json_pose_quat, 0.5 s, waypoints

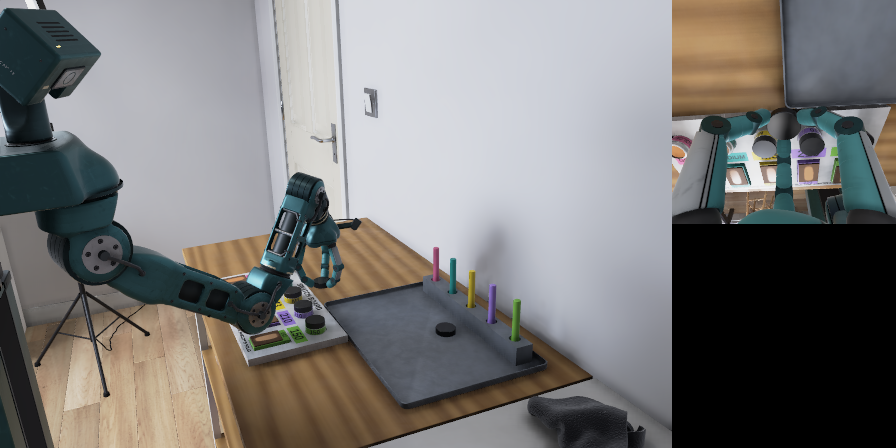R 527 215 73, 0 -1 -100, -54 -84 0, 36, tips 0 -27 152, 23 13 152, -22 13 152. Base. Camera 170 -941 618, 31 89 -32, 94 -34 -6
{"arm": {"position": [0.527, 0.215, 0.073], "rotation": [0.003, 0.959, -0.283, 0.003], "gripper": 0.036, "thumb": [0.000, -0.027, 0.152], "index": [0.023, 0.013, 0.152], "middle": [-0.022, 0.013, 0.152]}, "base": [0.000, 0.000, 0.000]}

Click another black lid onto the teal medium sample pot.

{"arm": {"position": [0.474, 0.312, 0.072], "rotation": [-0.001, 0.976, -0.217, -0.001], "gripper": 0.021, "thumb": [0.000, -0.011, 0.146], "index": [0.006, 0.002, 0.143], "middle": [-0.003, 0.001, 0.143]}, "base": [0.000, 0.000, -0.001]}
